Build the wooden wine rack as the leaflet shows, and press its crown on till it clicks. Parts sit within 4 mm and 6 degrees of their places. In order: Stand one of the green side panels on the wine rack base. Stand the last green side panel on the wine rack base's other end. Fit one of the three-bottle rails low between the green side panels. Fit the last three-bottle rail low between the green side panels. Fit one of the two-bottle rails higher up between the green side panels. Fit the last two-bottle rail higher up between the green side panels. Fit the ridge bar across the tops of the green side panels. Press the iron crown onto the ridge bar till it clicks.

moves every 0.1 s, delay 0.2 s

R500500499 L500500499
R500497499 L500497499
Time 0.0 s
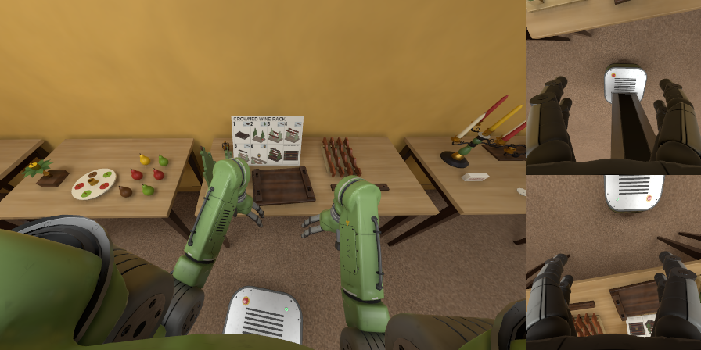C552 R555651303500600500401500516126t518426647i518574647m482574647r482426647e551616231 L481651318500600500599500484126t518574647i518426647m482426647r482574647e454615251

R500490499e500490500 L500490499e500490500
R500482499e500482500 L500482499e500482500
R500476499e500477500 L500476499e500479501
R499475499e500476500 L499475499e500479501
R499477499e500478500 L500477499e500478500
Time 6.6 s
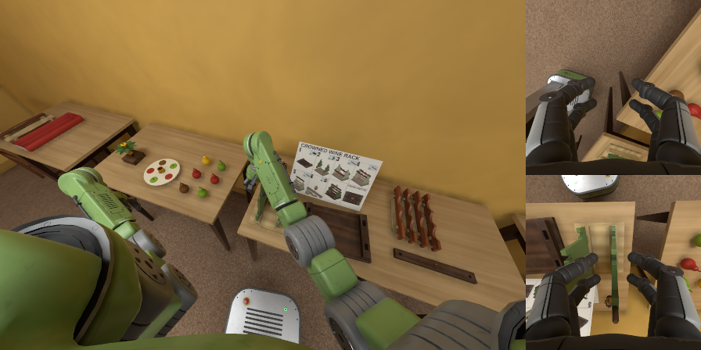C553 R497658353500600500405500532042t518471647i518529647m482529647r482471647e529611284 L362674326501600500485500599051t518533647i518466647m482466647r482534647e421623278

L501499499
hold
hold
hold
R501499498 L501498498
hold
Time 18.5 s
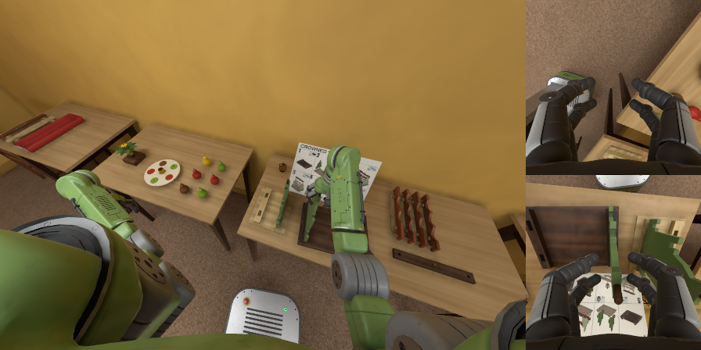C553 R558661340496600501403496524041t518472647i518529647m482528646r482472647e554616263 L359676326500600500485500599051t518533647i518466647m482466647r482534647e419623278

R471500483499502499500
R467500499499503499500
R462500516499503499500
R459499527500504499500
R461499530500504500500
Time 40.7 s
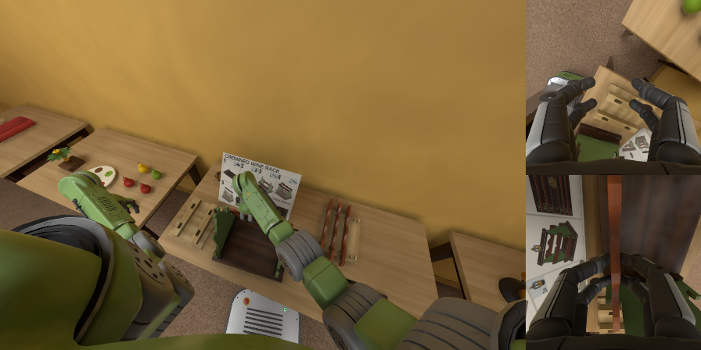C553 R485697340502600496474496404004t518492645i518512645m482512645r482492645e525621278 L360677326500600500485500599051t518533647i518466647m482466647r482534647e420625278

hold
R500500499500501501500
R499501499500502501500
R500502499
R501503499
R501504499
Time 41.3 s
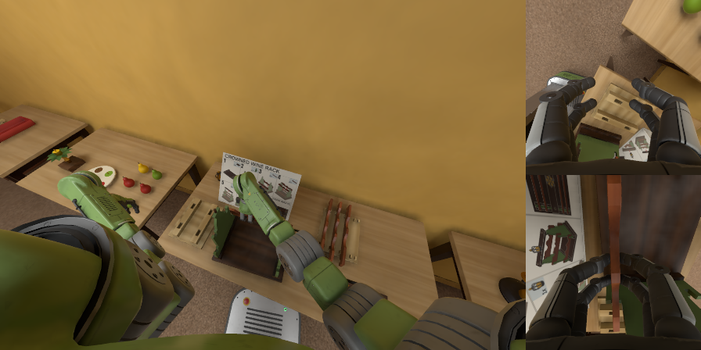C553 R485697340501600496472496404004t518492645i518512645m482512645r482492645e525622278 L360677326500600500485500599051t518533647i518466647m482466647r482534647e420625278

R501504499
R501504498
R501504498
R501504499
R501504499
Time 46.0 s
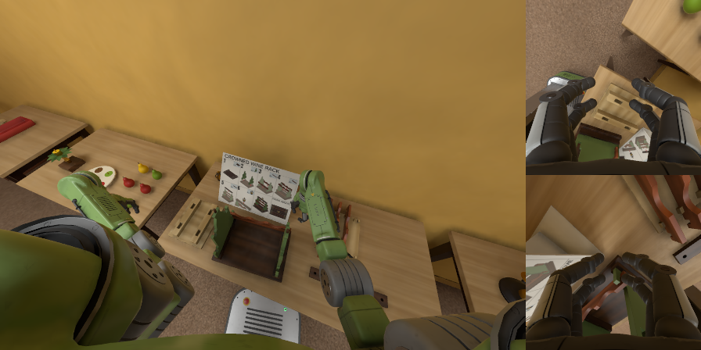C553 R546690339500600499548499413025t518480647i518520647m482520647r482479647e550624263 L360677326500600500485500599051t518533647i518466647m482466647r482534647e419625278

R532513487500481500500
R533515487501481500500
R535516486501481500500
R539518485500481500500
R542519485500482499500
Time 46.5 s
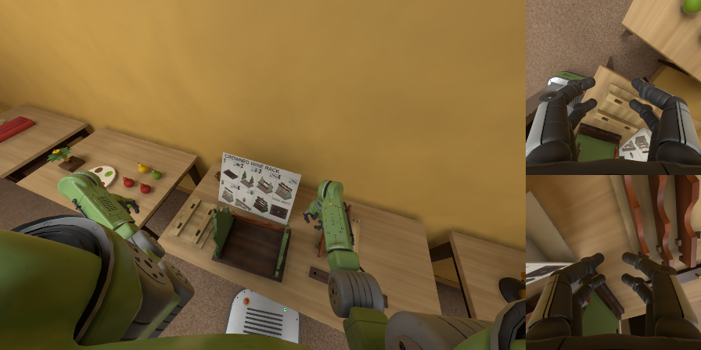C553 R563697333500600499576500435025t518480647i518520647m482520647r482479647e554626257 L360677326500600500485500599051t518533647i518466647m482466647r482534647e419625278

R542519486500485499500
R539519486500490500500
R531515488500495500500
R522510491
R511504496
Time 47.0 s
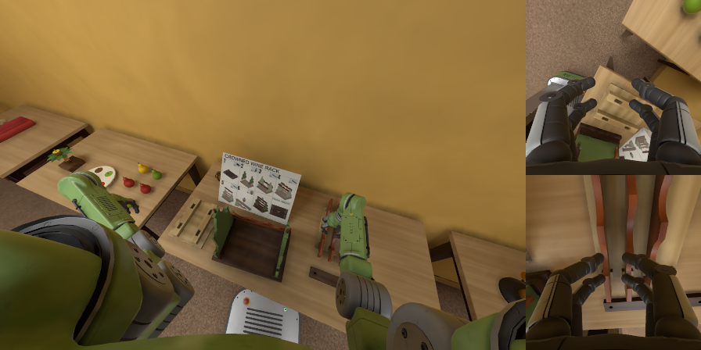C553 R584708325499600499592500460025t518480647i518520647m482520647r482479647e559628255 L359677326500600500485500599051t518533647i518466647m482466647r482534647e419625278

R503501498
hold
hold
R501505499t500501500i500499500m500499500r500502500
R501511499501500500500
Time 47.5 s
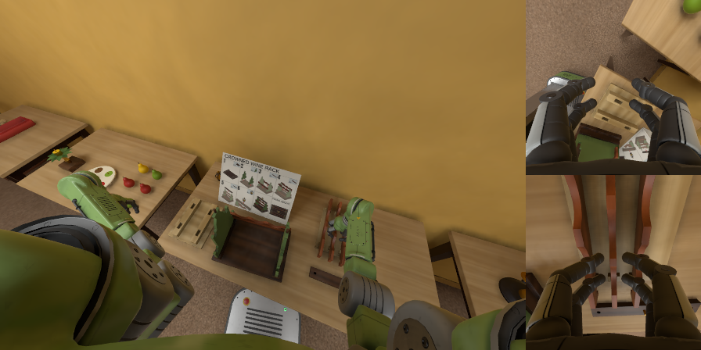C553 R590711323500600499592500461025t518480647i518520647m482520647r482479647e561629255 L359677326500600500485500599051t518533647i518466647m482466647r482534647e419625278

R501517499
R501519500t500503500i500497500m500497500r500504500
R501518499t500505500i500495500m500495500r500506500
R500513499t500505500i500495500m500495500r500506500
R500507499t500505500i500495500m500494500r500506500
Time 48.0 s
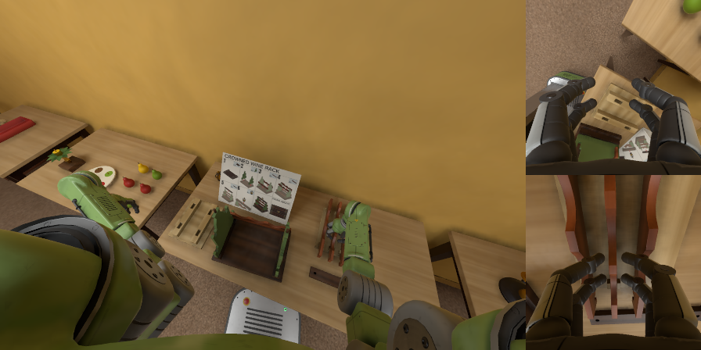C553 R590717323500600500592500461022t518481647i518519647m482519647r482482647e561631256 L359677326500600500485500599051t518533647i518466647m482466647r482534647e419625278

Rt500505500i500495500m500494500r500506500
Rt500505500i500495500m500494500r500506500
Rt500501500i500499500m500498499r500503499
Rt500519490i500473485m500472484r500528483
R501499499t500535476i500452462m500452461r500548460
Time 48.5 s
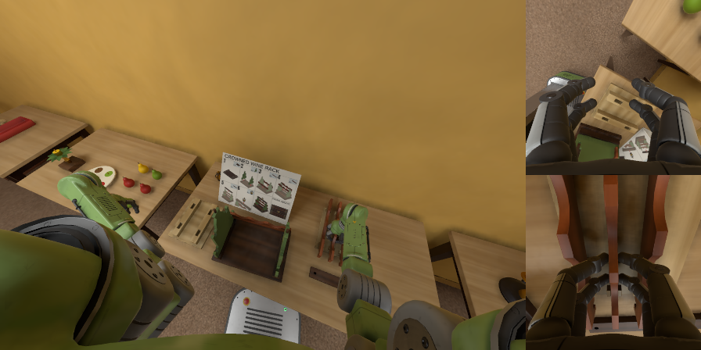C553 R590721323500600500592500461010t518488647i518513647m482513647r482488648e561632257 L359677326500600500485500599051t518533647i518466647m482466647r482534647e419625278

R501494499t500544462i500445440m500444439r500555438
R501488499t500542463i500445442m500445441r500554440
R501481499t500541464m500445442r500554442
R501478499t501540466r500553444
R501479499
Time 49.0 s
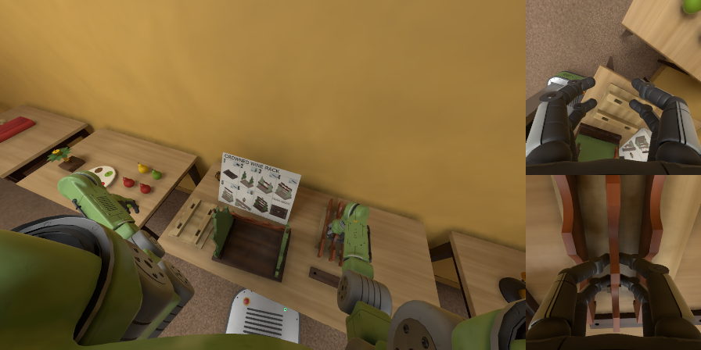C553 R590718323500600500592500461004t518491645i518512646m482512645r482491645e561631256 L359677326500600500485500599051t518533647i518466647m482466647r482534647e419625278

R500484499
R500491499
hold
hold
R501500500
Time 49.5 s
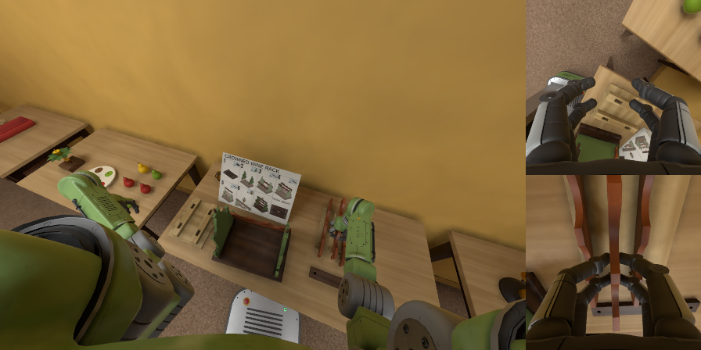C553 R590710323500600500592500461004t519492644i518512646m482512645r482491645e560629254 L359677326500600500485500599051t518533647i518466647m482466647r482534647e419625278

hold
R498497500
R491491501
R484483502501502499500
R477475503501505499500
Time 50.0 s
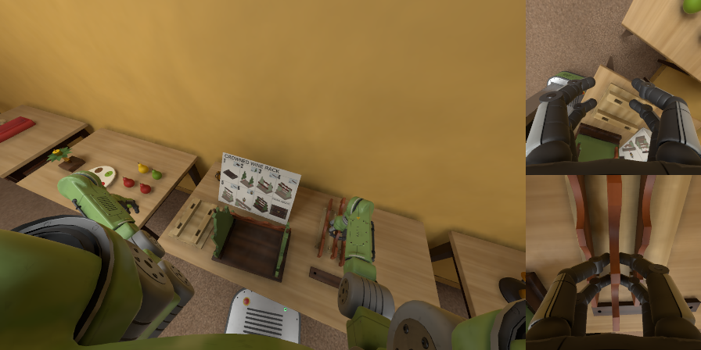C553 R589709324500600500592500461004t519492644i518512646m482512645r482491645e560629254 L359677326500600500485500599051t518533647i518466647m482466647r482534647e419625278

R473467500500507500500
R472459496500509501500
R474456489500511501500t499540468i500445442r500553445
R476456483499513500500
R478457478499513500500
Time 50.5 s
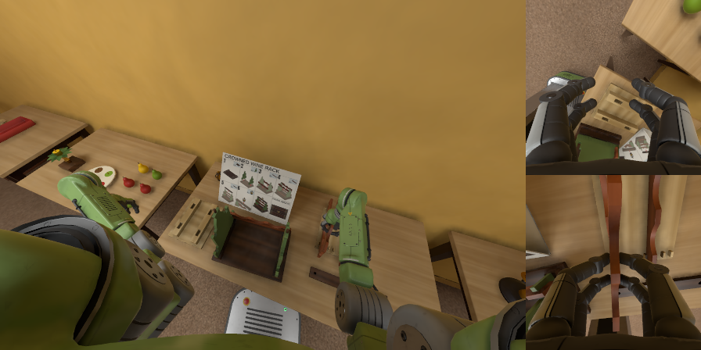C553 R575692323501600501587500450004t519492644i518512646m482512645r482491645e556625249 L359677326500600500485500599051t518533647i518466647m482466647r482534647e419625278

R478458474499514500500e494493477
R477461470499515500500e495501476 Le500500500
R475464468499516500500e496500475
R471470466499516501500e498499475 Le500498500
R467476466499516501500e500496475
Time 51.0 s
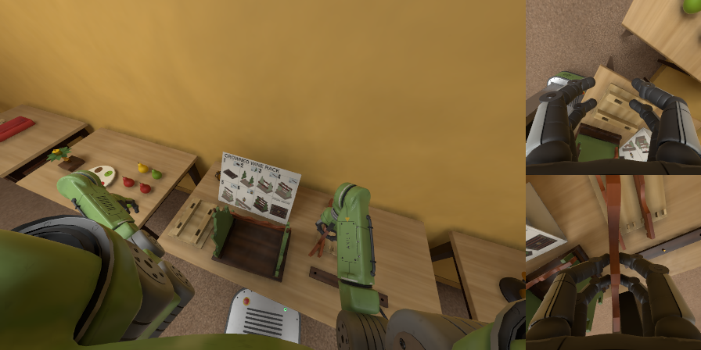C553 R563669311502600501571499430004t518491644i518512645m482512645r482491645e552621237 L360676326500600500485500599051t518533647i518466647m482466647r482534647e419624278

R463482467498517500500e504494476
R460486468498518500500e507495480
R457492470498517500500
R454497472499517501500
R453500474499517501500
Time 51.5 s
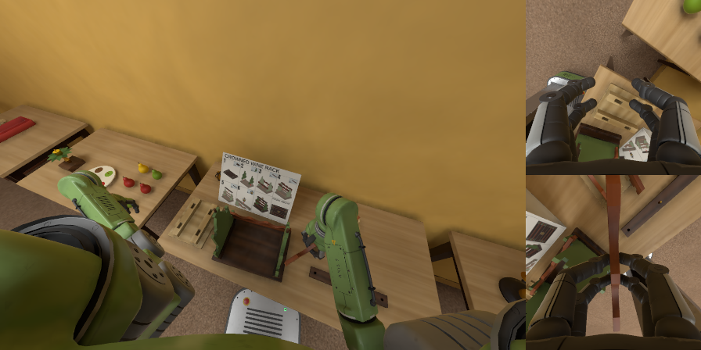C552 R543658294502600499546498411004t518491644i518512645m482512645r482491645e553620223 L360676326500600500485500599051t518533647i518466647m482466647r482534647e419624279

R452504477498517501500
R451508480498517501500
R450512484499517500500
R449515489499516500500
R450519494499515501500e483512524
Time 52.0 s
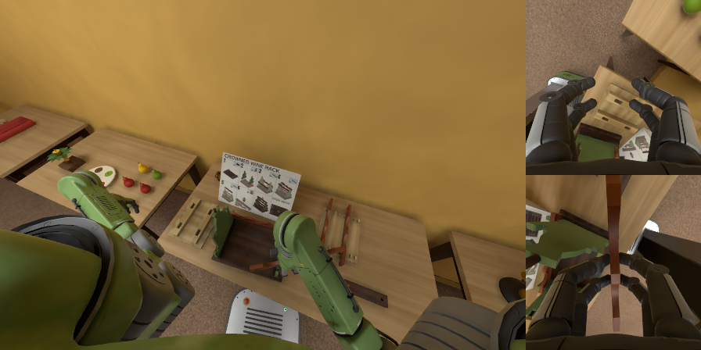C552 R517660282502600497516497401004t518491644i518512645m482512645r482491645e559623224 L359676326500600500485500599051t518533647i518466647m482466647r482534647e419624279

R452522500499514501500t501540468i500445441m500445441r500553446
R455525506499514501500e475512522
R458528513500513502500
R461531519500512502500e472511522
R466532523500510501500
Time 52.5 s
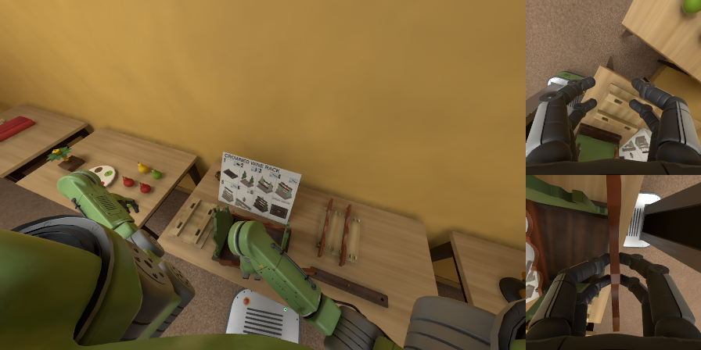C552 R491672282502600495489496401004t519491644i518512645m482511645r482491645e549629237 L360676326500600500485500599051t518533647i518466647m482466647r482534647e419624278

R471533525500509501500
R477531524501506501500
R483527520501503501500
R490522513
R497519506
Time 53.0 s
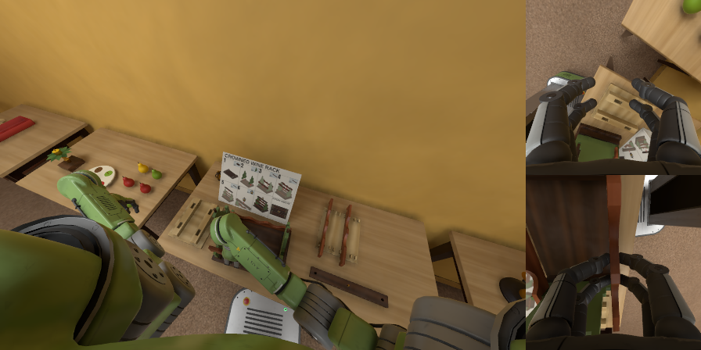C553 R476687293501600494474495404004t519491644i518512645m482511645r482491645e535634248 L360676326500600500485500599051t518533647i518466647m482466647r482534647e420624278

R501514501
hold
hold
hold
R500500500
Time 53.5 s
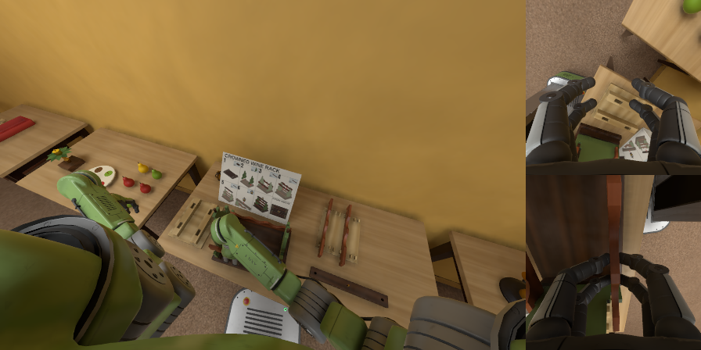C553 R473696297500600495473495404004t519491644i518512645m482511645r482491645e532636250 L360676326500600500485500599051t518533647i518466647m482466647r482534647e420624278

R500501500500500501500
R499501500i500445440r500553447
R500502500500501501500
R500504500
R501505499
R501504499
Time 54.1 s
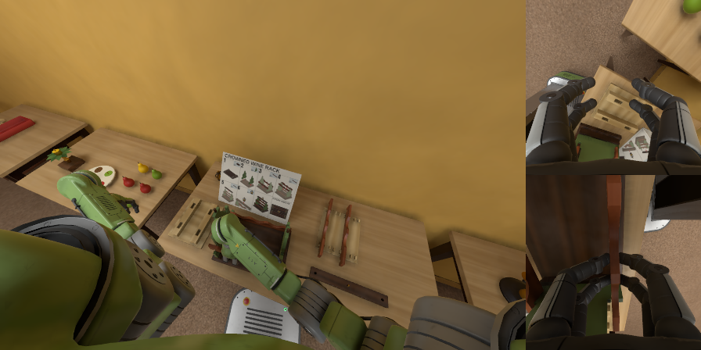C553 R473697297499600495473495404004t519491644i518512645m482511645r482491645e532637251 L360676326500600500485500599051t518533647i518466647m482466647r482534647e420624278

R501504499
R501505499
R501505499
R500504499
R500504499
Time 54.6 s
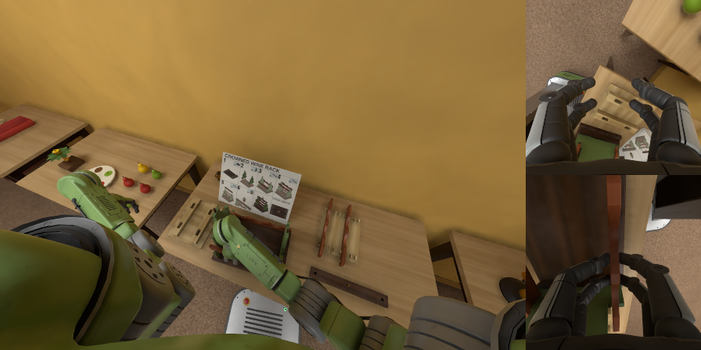C553 R473700297499600495473495404004t519491644i518512645m482511645r482491645e533637251 L360676326500600500485500599051t518533647i518466647m482466647r482534647e419624278

R501505499
R501505499
R501505499t499539469r500553448
R501504499
R501504499
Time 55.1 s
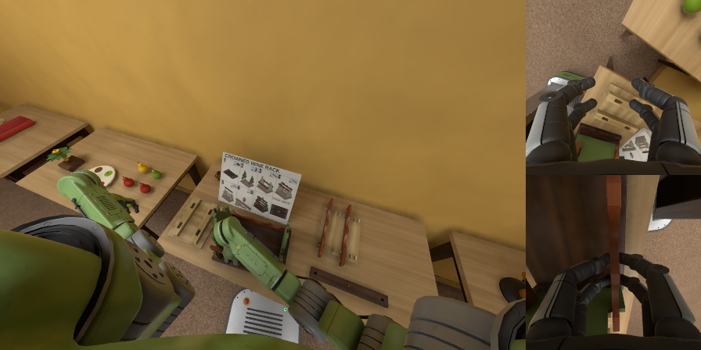C553 R473703297499600495473495404004t519491644i518512645m482511645r482491645e532638251 L360676326500600500485500599051t518533647i518466647m482466647r482534647e420624278

R501505499
R500505499
R500504499
R501504499
R501504499
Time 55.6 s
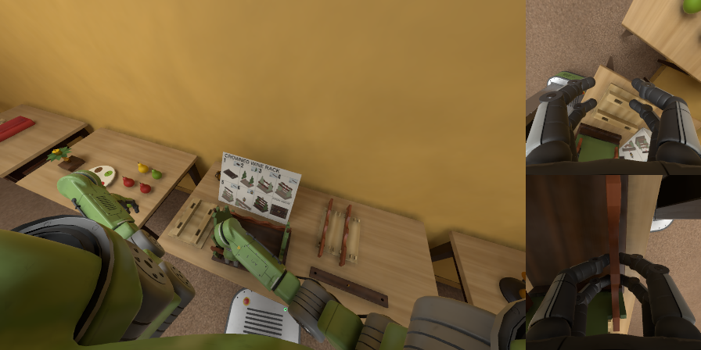C553 R473706297499600495472495404004t518491644i518511645m482511645r482491645e532639251 L360676326500600500485500599051t518533647i518466647m482466647r482534647e419624278

R501504499
R501504499
R501499499
hold
hold
